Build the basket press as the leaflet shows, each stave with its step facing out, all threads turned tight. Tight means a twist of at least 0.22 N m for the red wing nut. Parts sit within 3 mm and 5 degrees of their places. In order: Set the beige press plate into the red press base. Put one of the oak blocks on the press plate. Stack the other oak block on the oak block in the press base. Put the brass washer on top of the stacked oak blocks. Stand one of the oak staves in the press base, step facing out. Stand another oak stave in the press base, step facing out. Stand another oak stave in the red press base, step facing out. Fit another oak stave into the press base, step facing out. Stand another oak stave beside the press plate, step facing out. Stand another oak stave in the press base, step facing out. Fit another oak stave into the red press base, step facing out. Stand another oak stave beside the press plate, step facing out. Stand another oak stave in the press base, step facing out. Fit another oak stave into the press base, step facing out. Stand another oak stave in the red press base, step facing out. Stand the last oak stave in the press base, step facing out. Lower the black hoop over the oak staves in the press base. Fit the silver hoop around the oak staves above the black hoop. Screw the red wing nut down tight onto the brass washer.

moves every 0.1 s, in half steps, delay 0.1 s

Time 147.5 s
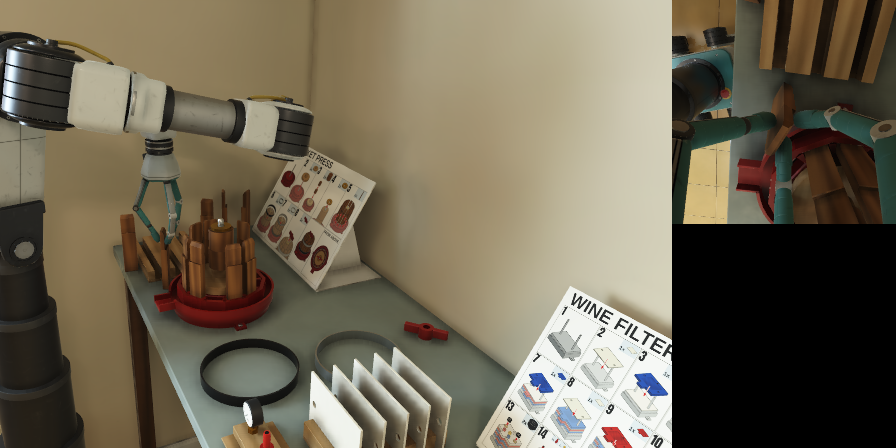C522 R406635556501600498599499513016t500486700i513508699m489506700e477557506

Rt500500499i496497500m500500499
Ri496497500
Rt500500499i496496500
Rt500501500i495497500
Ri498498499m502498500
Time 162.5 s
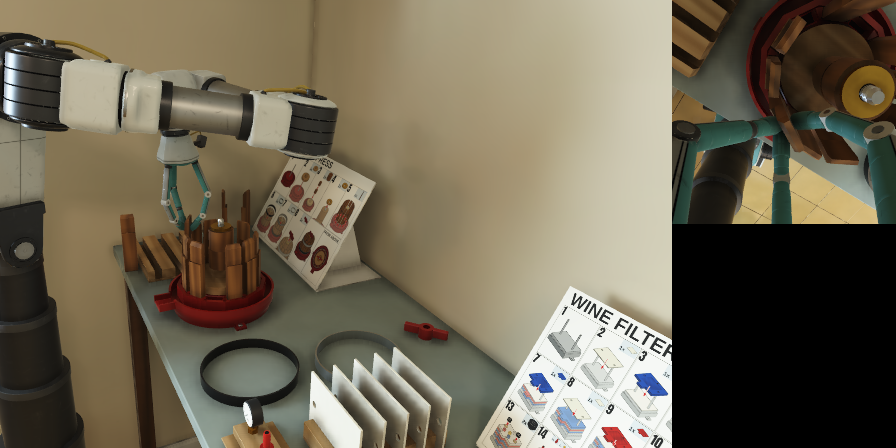C522 R423620539506600500558497419004t500493698i511506700m495500697e488549484

R496512500
R494512501
R494512501
R494512501
R494512501i485487493m513500496
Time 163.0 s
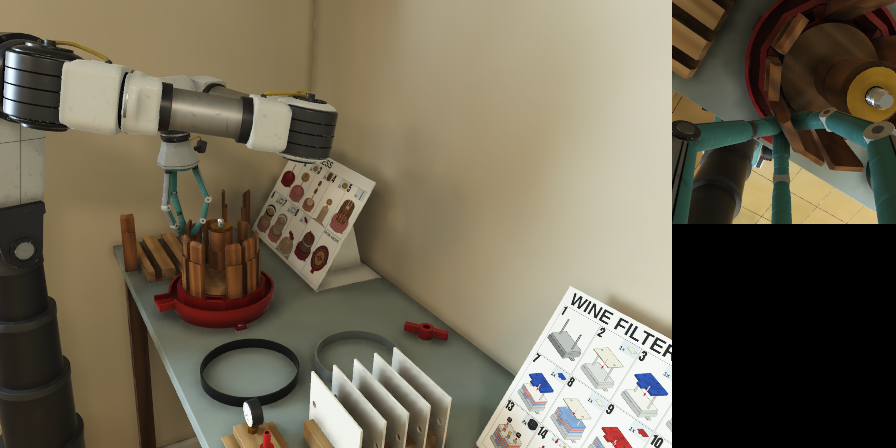C522 R423623539506600500558496419004t500493698i511506700m495500697e487551484

R494512501
R494512501
R494512501
R494514501
R494512501
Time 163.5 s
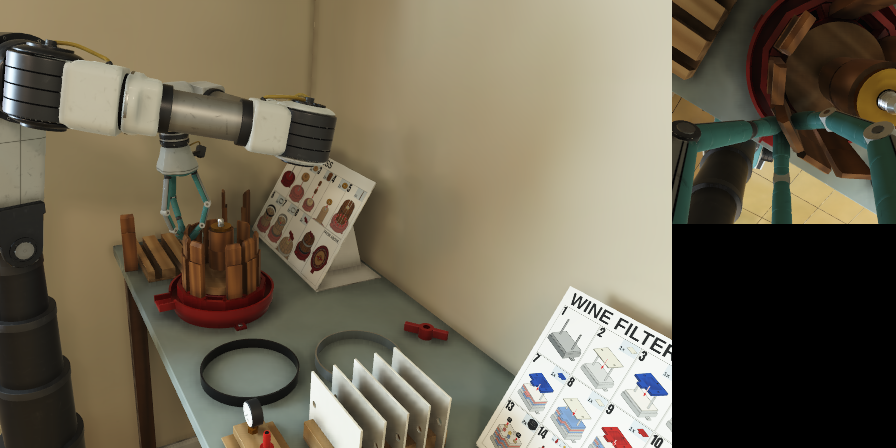C522 R422626539506600500558496419004t500493698i511506700m495500697e487552484

R494508499
hold
R496500500
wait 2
Rt500505498i493493497m507500498
Rt500500501i500500501m500500501
Rt500499500i501500500m499500500
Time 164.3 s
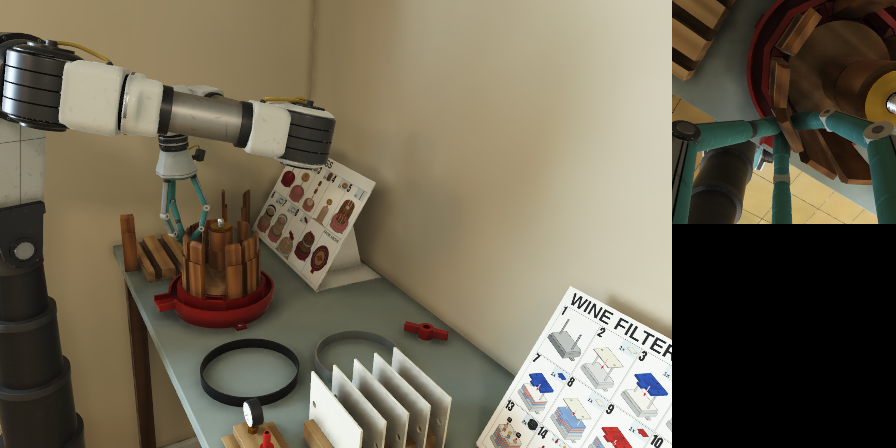C522 R422628539506600500558496419005t500492698i512507700m495500698e487553485

Rt500498500i501500500m499501500
Rt500498499i501501499m498501499
Rt500497500i502501500m498502500
Rt500494501i503502500m493506501
Ri502501499
Rt500496501i500500499m495505501
hold
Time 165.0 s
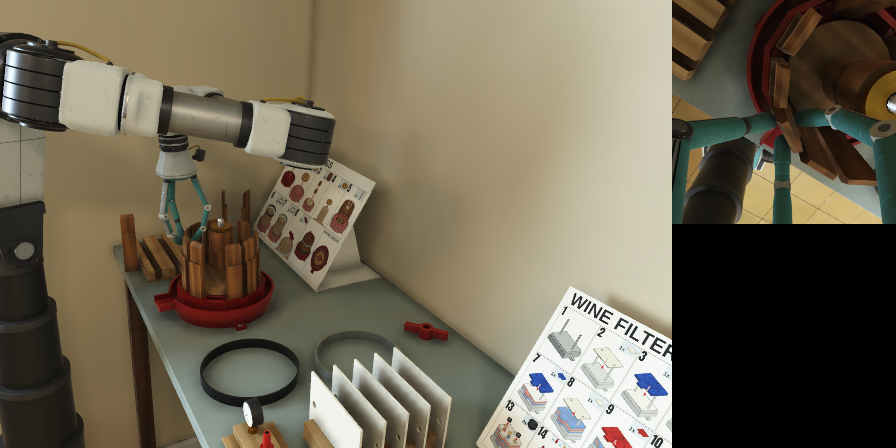C522 R422628539506600500558496419019t500485699i516509700m488506698e487553485

R496482500m499502501
R496452500t500499500
R485424509t500495500i503502500m496503500
R467406525500504502500m496502500
R442420545500508502500
